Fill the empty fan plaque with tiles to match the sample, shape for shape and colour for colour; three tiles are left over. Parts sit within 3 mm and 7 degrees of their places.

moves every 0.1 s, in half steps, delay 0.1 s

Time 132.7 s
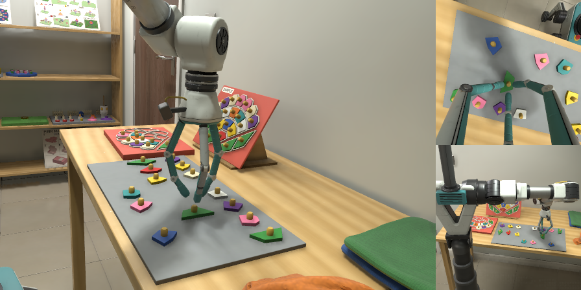C516 R493577418499600500473499596022t500482699i515509699m485508699e438454362

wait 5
R498496502
hold
hold
R498500500
R496504500
R496514500
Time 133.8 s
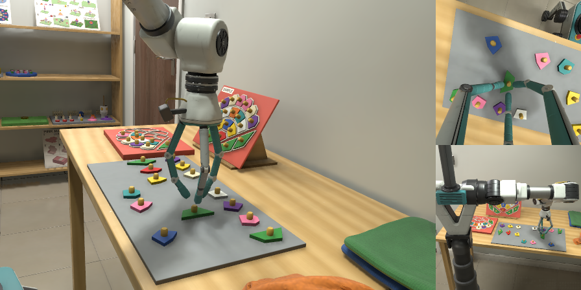C516 R493577418500600500473500596022t500482699i515509699m485508699e439455362

R496520502
R496524502
R496524500
R496518500
R496512500
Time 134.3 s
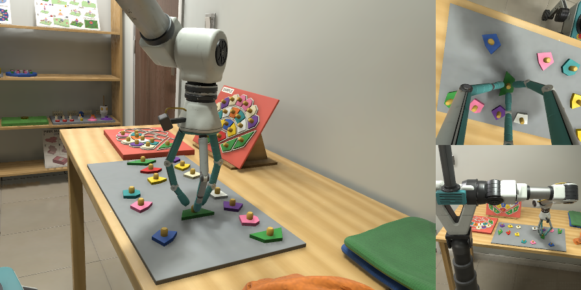C516 R493582418500600500473500596022t500482699i515509699m485508699e439457363

hold
hold
hold
Rt500502500i498499500m502499500
Rt500505500i496498500m504498500
hold
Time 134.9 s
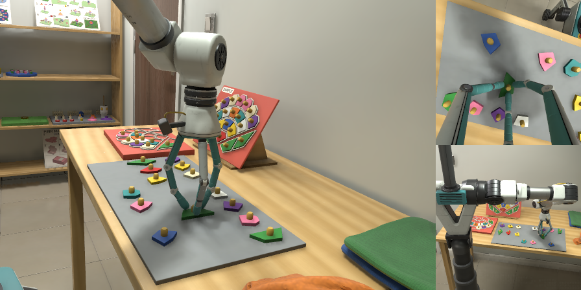C516 R493583418500600500473500596021t500483699i515508699m486508699e440458363

Rt500505500i496498500m504498500
Rt500505500i496498500m504498500
Rt500505500
Rt500501500i499499500m501499500
R496490500t500504498i494496497m506496497
R496482500t500508496i489493495m511493495
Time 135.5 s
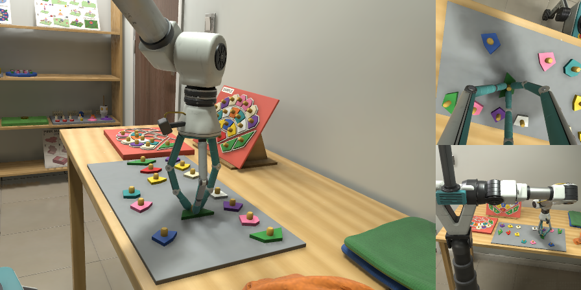C516 R493583418500600500473500596011t500489700i511507700m490506700e440458363

R498468500t500511496i486492494m514492494
R498460500m513493495
R498462500
R496472500
R496482500
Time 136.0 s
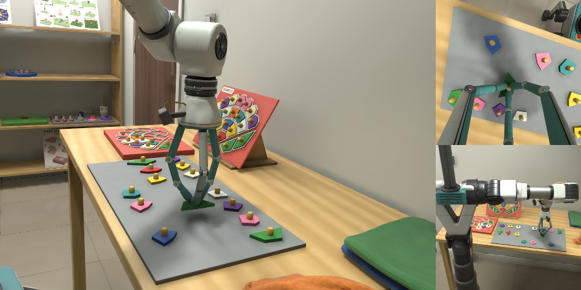C516 R493578418500600500473500596008t500490699i509506699m491505699e439455362

hold
hold
hold
hold
R498488502498506498500
R496478506498514498500
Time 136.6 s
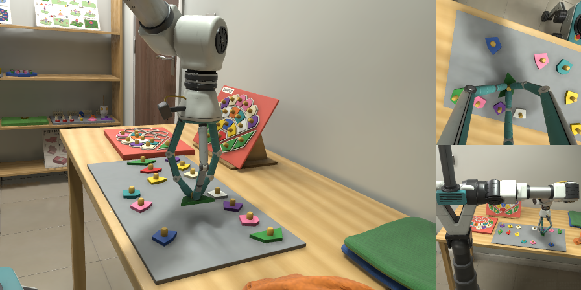C516 R493576418500600500473500596008t500490699i509506699m491505699e438454362

R493466526500528498500
R487464546500540500500
R484468574500548500500
R480476592500552500500i488491495
R476484603500552500500
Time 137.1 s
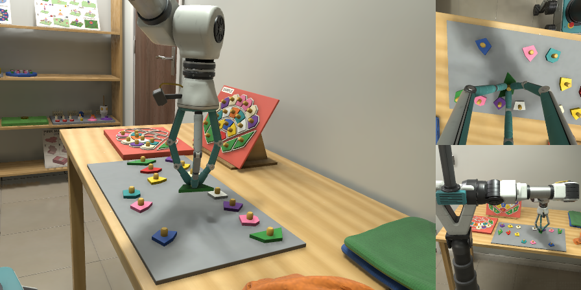C516 R491571424500600500492500600008t500490699i509506699m491505699e439454362

R474488609500552500500
R474492611500552500500e537550549
R474496611500554500500
R476496609500554500500
R476496609500552500500
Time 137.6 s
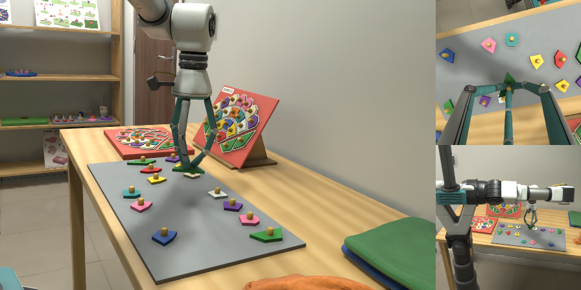C516 R487569446500600499529501596008t500490699i510506699m492505699e445464370

R476496609500552500500
R474498609500552500500
R474498609502554500500
R474498609502552498500
R474496609502552498500e528544581
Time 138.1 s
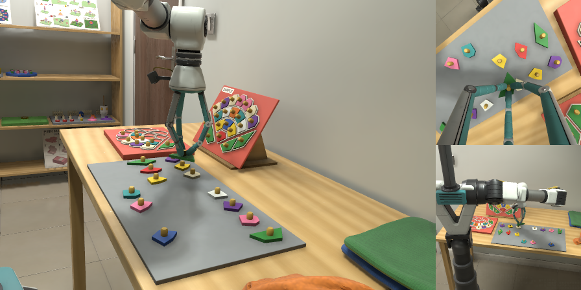C516 R483569465500600499559501581008t500490699i510506699m492505699e452475384

R476496611500552500500
R476496611500554500500
R474498609500554500500
R474498609500552498500
R474498609500552498500
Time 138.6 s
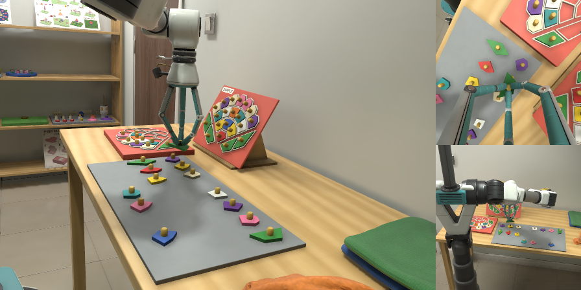C516 R478569490499600499586501551008t500490699i510506699m492505699e457484402

R476496609500552498500
R474496609502552500500
R474496609502552500500
R474498609502552500500e496526600
R474500609500552498500
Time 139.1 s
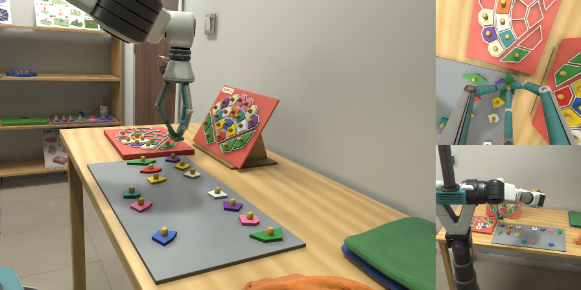C516 R473569512499600500599501517008t500490699i510506699m492505699e458493421

R474500609500552498500
R474504609500550498500
R476508605500546498500
R478516590500536500500
R483522570502524500500
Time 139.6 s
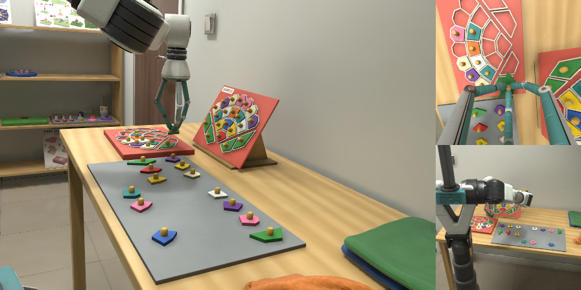C516 R469570533499600499598500481008t500490699i510506699m492505699e455498443

R489522544
R492520522502506498500
hold
hold
R498500500
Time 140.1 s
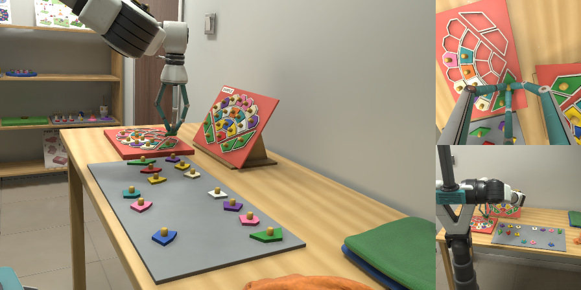C516 R467574543499600500595500470008t500490699i510506699m492505699e452500452

hold
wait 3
R498498498
hold
hold
hold
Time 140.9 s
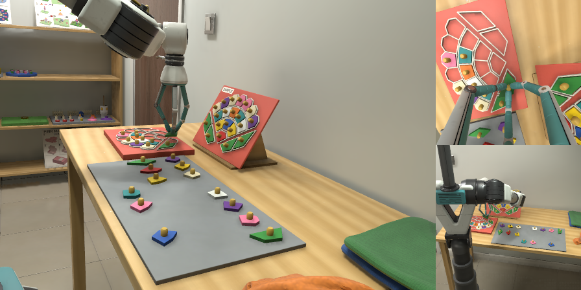C516 R467575543500600500595500470008t500490699i510506699m492505699e452501452

R496502500500502500500
R496508498500504500500
R496516498500506500500
R496522500e498504502
R496522500
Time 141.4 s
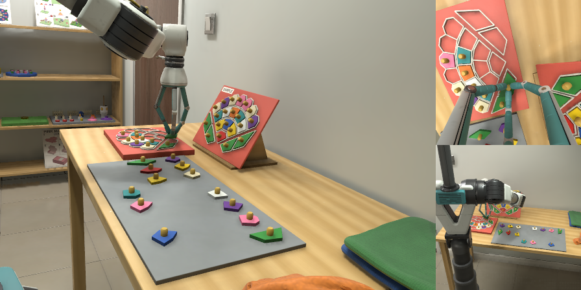C516 R467577543500600500595500468008t500490699i510506699m492505699e451501452

R498518500
R498512500
R498510500
R496506500
R496504500
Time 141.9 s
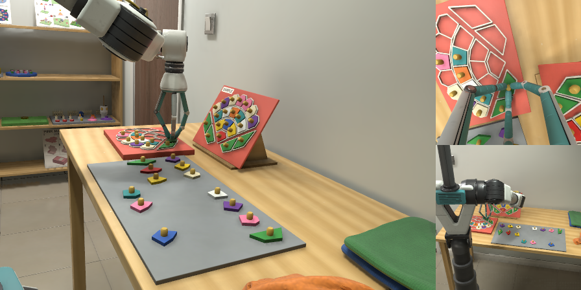C516 R467580543500600500594500467008t500490699i510506699m492505699e451502452

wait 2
Rt500507498i490494496m509494497
Rt500502499i497498499m503498499
Rt500499500i501500500m499500500
Rt500499500i501501500m499501500
Rt500498500i502501500m498501500
Rt500498500i502501500m498501500
Rt500496500i503502500m497502500
Rm497502500
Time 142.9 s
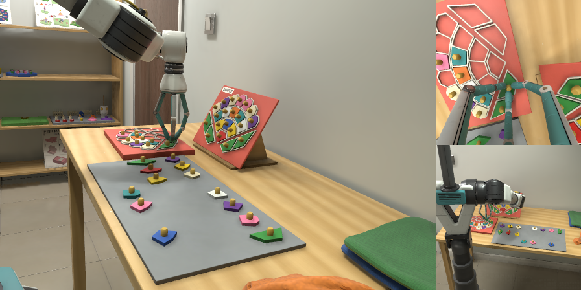C516 R467581543500600500595500467013t500487699i512507699m489507699e451502452

Ri502501500
Rt500499500
R498496500
R498484500t500499500
R500468496m499500500
R508448478t500499500
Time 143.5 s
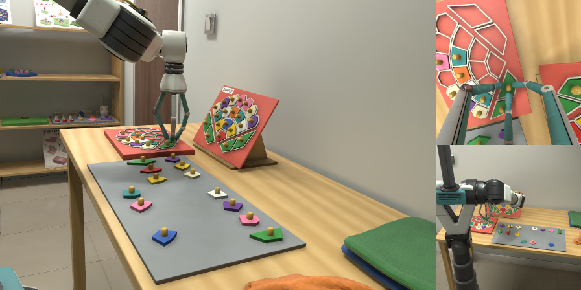C516 R467581543500600500595500467020t500484699i514509699m486509699e451502452

R517438454i501500500
R532444417m499500500
R544456391e528474397
R551474371e524474381
R553484365e518472378
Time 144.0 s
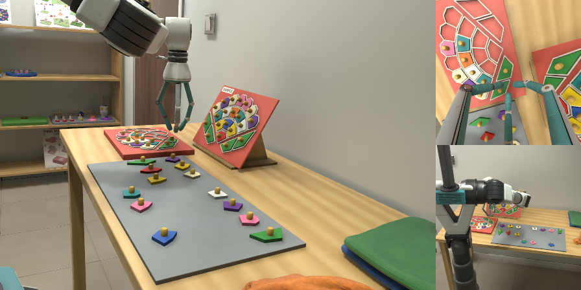C516 R471571532500600500594500467022t500483699i515509699m485508699e455499441

R555492363498500500500e512472378
R555496363e506468380
R555496363
R555496363
R553496363
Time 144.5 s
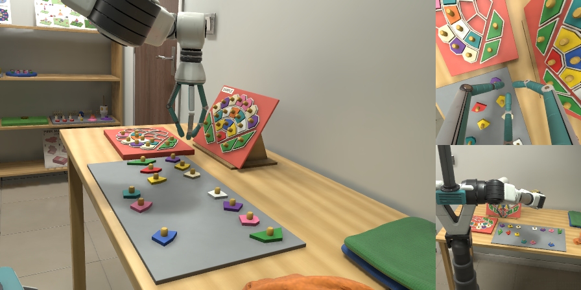C516 R483569504500600500594500467022t500483699i515509699m485509699e457493416

R555496363
R553498363
R555498363
R555498363
R557496363
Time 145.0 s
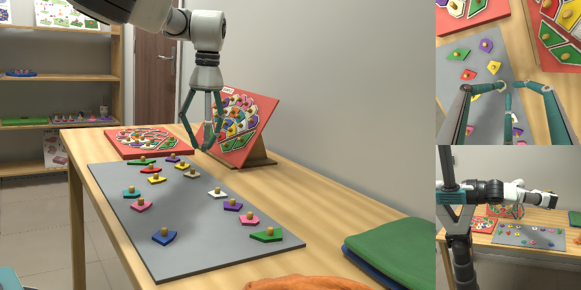C516 R494569479500600500594500467022t500483699i515509699m485509699e454485395

R555496363
R555496361
R555496363
R555496363
R555496363
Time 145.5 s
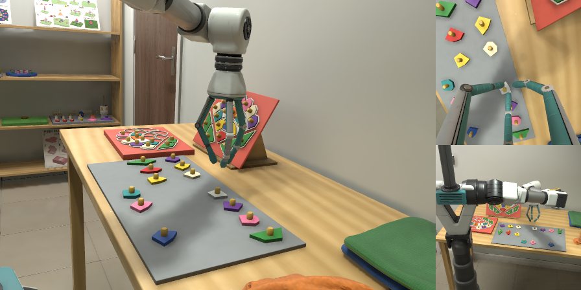C516 R507569449500600500594500467022t500483699i515509699m485509699e449475380

R553496363
R555498363
R555500363
R555506363e494480488
R551514369
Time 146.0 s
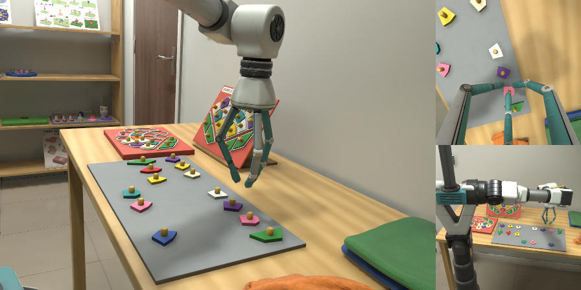C516 R519570421500600500594500467022t500483699i515509699m485509699e446467372

R542528389
R530542417
R517542454
R508534478
hold
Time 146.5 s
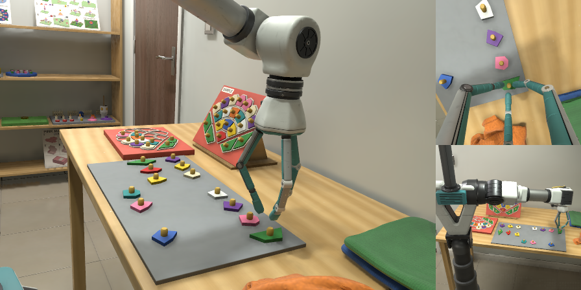C516 R528576400499600500594501467022t500483699i515509699m485509699e446468372

hold
hold
hold
hold
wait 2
R496496502
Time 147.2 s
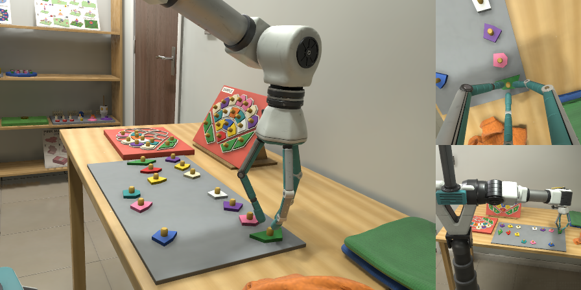C516 R528579399500600500594500467022t500483699i515509699m485509699e446469373

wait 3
R496500500
R496506500
R496516500
R496522500
R496522500
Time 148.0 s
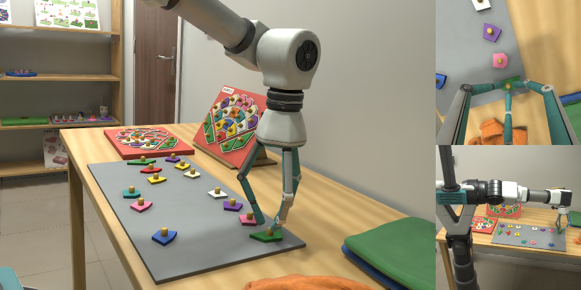C516 R528580399500600500594500467022t500483699i515509699m485509699e446469373

R496514500
R496506500
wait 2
Rt500502500i498499500m502499500
Rt500504500i496498500m504498500
hold
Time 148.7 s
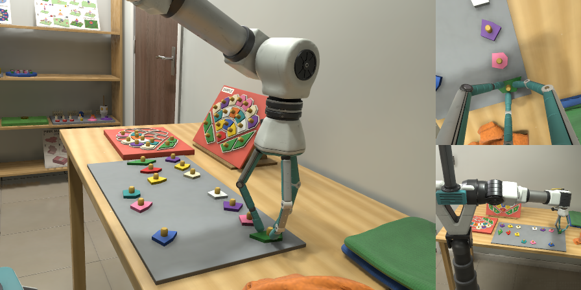C516 R528583399500600500594500467022t500483699i515509699m485508699e446471374

Rt500504500i496498500m504498500
Rt500504500i496498500m504498500
Rt500504500i496498500m504498500
Rt500499500i499500500m501500500
Rt500504499i495497498m505497498
Rt500508497i490494495m510494495
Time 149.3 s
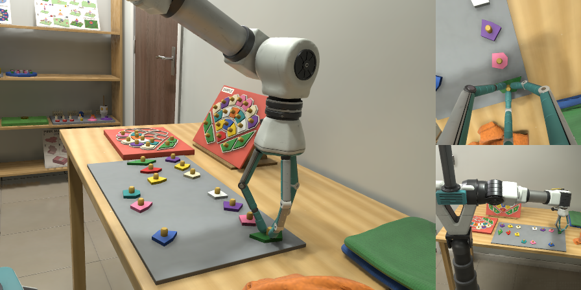C516 R528583399500600500594500467011t500488700i510506700m490506700e447471374

Rt500511496i486492494m514492494
hold
R496490500
R496480500
R498468500
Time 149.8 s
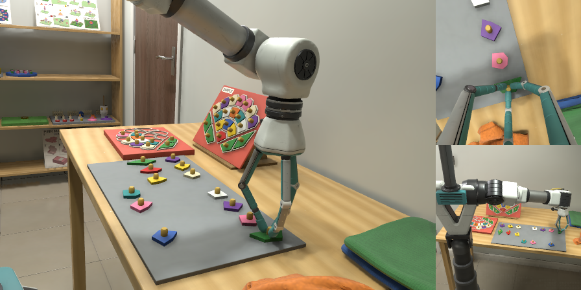C516 R528583399500600500594500467008t500490699i509505699m491505699e447471374

R498458500
R498462500
R496470500
R496482502
hold
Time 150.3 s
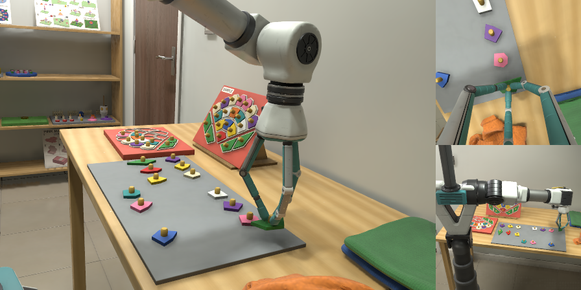C516 R528577399500600500594500467008t500490699i509505699m491505699e446468372

hold
hold
R496482502502494500500
R492470510502486500500
R483458534502474500500
R469458563500462500500
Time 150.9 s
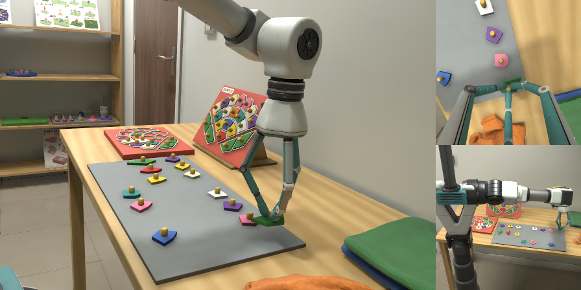C516 R528575400500600500595500470008t500490699i509505699m491505699e445467371

R456466595500456500500
R446476619500452500500
R439486631500452500500
R437492637500450500500i487494495m514494495
R437496639500450500500
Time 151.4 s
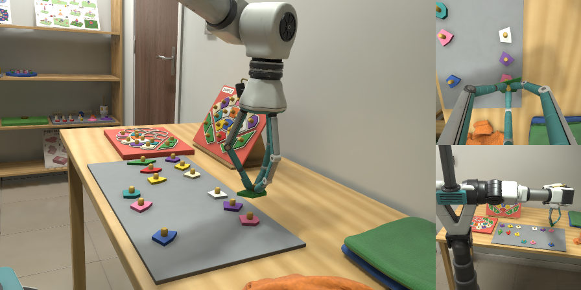C516 R520569418500600500600500498008t500490699i509505699m491505699e445465371

R439496639500450500500
R439496639500452500500
R439496637502452500500e525540550
R437498637500452502500e525540555
R439498637500450502500
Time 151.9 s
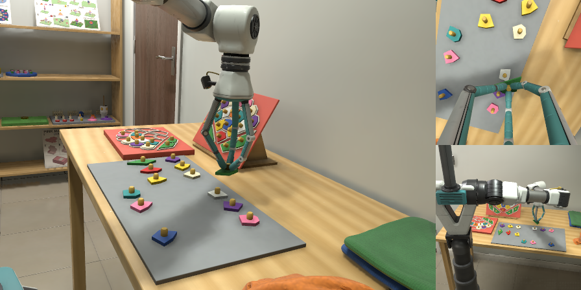C516 R508569446500600500595500532008t500490698i509506699m491506699e449473378

R439498639500450500500
R439498637500450500500
R437496637502452500500
R437496637500452500500
R439496637500452500500
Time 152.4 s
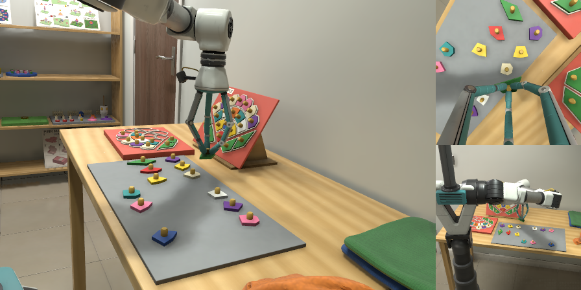C516 R496569473499600500578500563008t500491698i509506699m491506699e454482392

R439496637500450500500
R439496637500450500500e518530604
R437498637502452500500
R439496637502452498500
R437498637502452498500
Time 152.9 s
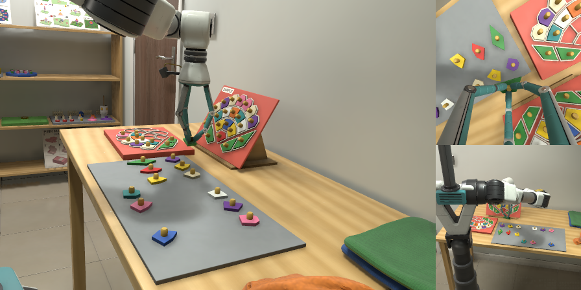C516 R484569501499600500552501585008t500491698i509506699m491506699e458490413

R437498637500450498500
R437496639500450500500
R439496637500450500500
R439496637500452500500e487498628
R439498637502452498500
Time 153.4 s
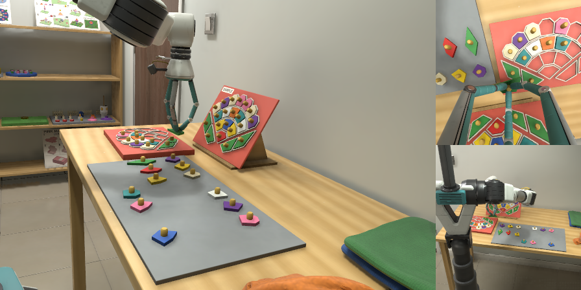C516 R473569526499600500523500597008t500491698i509506699m491506699e458494439

R439498637502452498500
R439502637502454498500
R439506633500458500500t500508497i486494494
R446514617500468500500
R456522593502476498500
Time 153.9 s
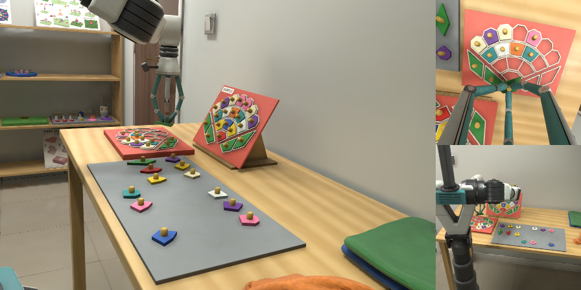C516 R460569557499600500487500599008t500491698i509506699m491506699e452493465

R471526559502488498500
R485526528
hold
hold
R498500500
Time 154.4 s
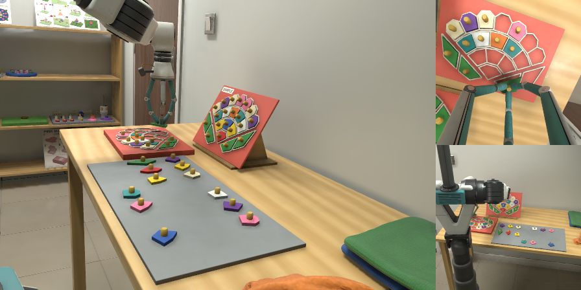C516 R454574569500600500477500597008t500491698i509506699m491506699e445493478

hold
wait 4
R498500498
hold
hold
R498502500500498500500i486493495m515494494
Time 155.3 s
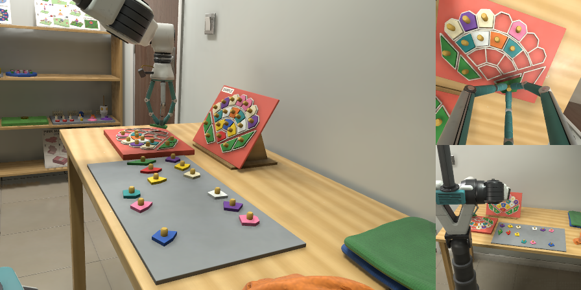C516 R454575569500600500477500597008t500491698i509506699m491506699e445494478

R496508500
R496516500
R496520500
R498520500
R498516500
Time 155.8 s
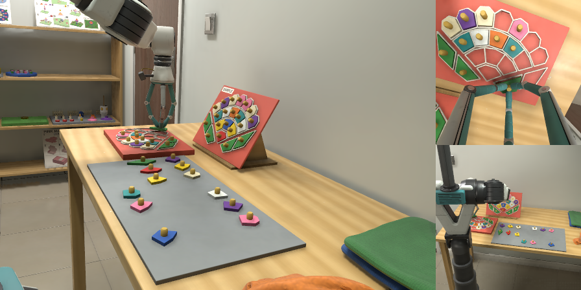C516 R454578569500600500476500597008t500491698i509506699m491506699e444495478

R498514500
R496510500
R496506500
R496504500
hold
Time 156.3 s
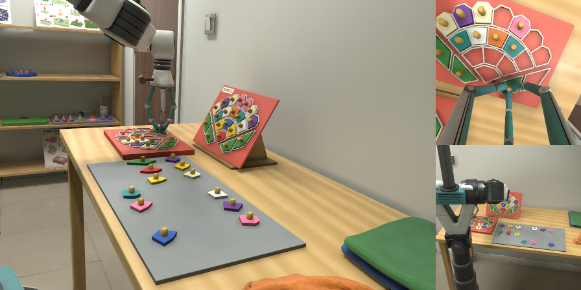C516 R454581569500600500476500597008t500491698i509506699m491506699e443496478

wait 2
Rt500505498i489495496m511495496
Rt500502500i496498499m504498499
Rt500499500i501500500m499500500
Rt500499500i501501500m499501500
Rt500498500i502501500m499501500
Rt500498500i502501500m498501500
Rt500497500i503502500m497502500
Ri503502500m497503500
Rm497502500
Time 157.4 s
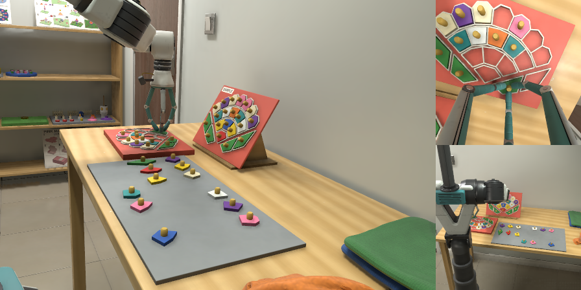C516 R454581569500600500476500597015t500487699i512508699m489508699e443496478

Rm499501500
R498496500m499500500
R498484500
R498470496m500499500e512484496
R498450478t500499500
R497440454t500498500i501500500m499500500
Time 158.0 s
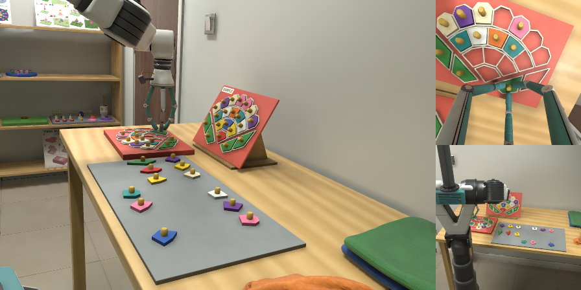C516 R454579569500600500476500597019t500486699i514509699m486509699e444495478

R496442418t500497500
R496454392t500498501
R495472372498498500500
R495484362
R495492360
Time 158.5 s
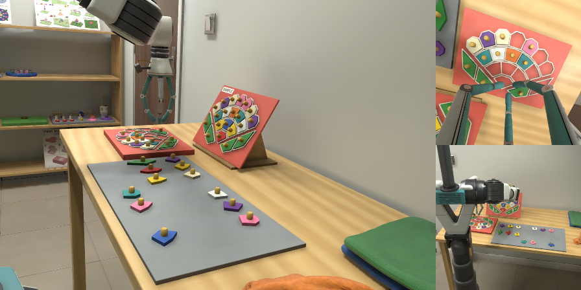C516 R454570554500600501476499597022t500483699i515509699m485509699e453494461

R495494360e527494365
R495496360
R493498362
R493500362
R493502362
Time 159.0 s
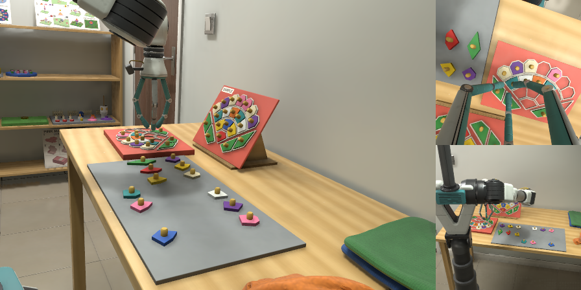C516 R454569525500600500475500597022t500483700i515509699m485509699e458494433

R495510362
R495518366
R496532390
R494542420
R495542454
